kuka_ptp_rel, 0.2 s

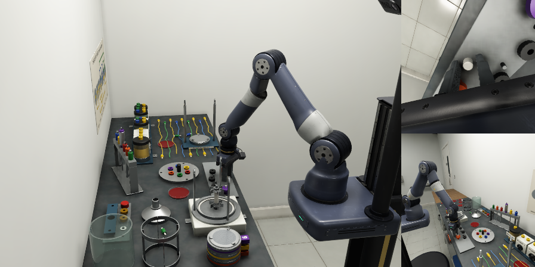R joints 47 50 96 0 34 -4, 350 -313 874, 1 0 -100, 69 72 0, 29. Torso joints 582. Base. Camera 674 1135 1713, -13 -91 -39, -99 14 0

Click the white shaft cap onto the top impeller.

PTP_REL {A1 0.08, A2 -0.08, A3 0.21, A4 0.30, A5 -0.53, A6 0.16}
GRIP(0.1)
